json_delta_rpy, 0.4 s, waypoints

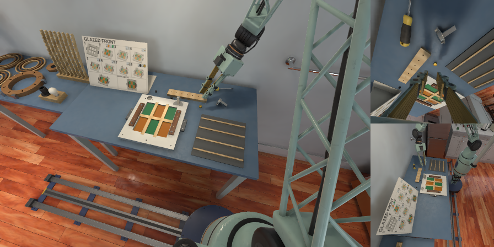R 688 269 975, -25 42 -87, -86 -51 0, 32. Base. Camera 49 227 1581, 55 14 -82, 24 -97 0

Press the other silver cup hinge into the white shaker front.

{"arm": {"position": {"x": 17.5, "y": -70.5, "z": 0.3}, "rotation": {"roll": 12.6, "pitch": 7.3, "yaw": -27.2}}, "base": {"forward": 0.1, "left": -0.1, "turn_left": 0.0}}
